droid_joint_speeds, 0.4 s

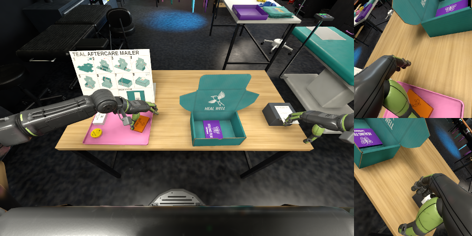R joints 34 101 -61 99 126 -32 -47, 373 -501 943, 0 0 -100, 91 42 0, 76, tips 15 1 124, 21 92 125, 4 92 126, -12 93 122, -27 93 108. L joints 64 55 -82 111 66 -46 10, 457 150 907, 0 -1 -100, -66 75 -1, 96, tips 15 21 117, 21 -114 121, 4 -116 120, -13 -117 116, -28 -110 98. Torso joints 472. Base. Head 0 54. Camera 95 -2 1430, 58 0 -81, 0 -100 0

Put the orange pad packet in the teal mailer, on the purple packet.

[0.00, 0.00, 0.00, 0.00, 0.00, 0.00, 0.00, 0.21, 0.000, 0.000, 0.000, 0.000, 0.000, 0.000, 0.000, 0.000, 0.000, 0.000, 0.000, 0.000, 0.000, 0.000, 0.000, -0.16, 0.01, 0.11, -0.07, -0.54, -0.09, 0.78, 0.00, 0.000, 0.000, 0.000, 0.000, 0.000, 0.000, 0.000, 0.000, 0.000, 0.000, 0.000, 0.000, -0.002, -0.001, -0.003, 0.000, 0.000, 0.000, 0.000, 0.00, 0.00]
